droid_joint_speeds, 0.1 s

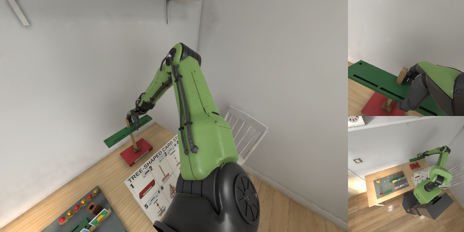R joints -49 131 92 1 149, 568 -405 273, 4 21 -98, 98 -21 0, 54, tips 14 12 124, 23 81 126, 6 81 126, -10 44 56. Torso joints 781. Base. Head -60 39. Camera 93 -75 768, 39 -68 -63, -87 -49 0

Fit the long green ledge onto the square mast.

[0.03, -0.01, 0.00, 0.02, 0.00, 0.59, 0.013, 0.009, 0.000, 0.000, 0.000, 0.000, 0.000, 0.000, 0.000, 0.000, 0.000, 0.000, -0.102, 0.000, 0.000, 0.00, 0.00, 0.00]
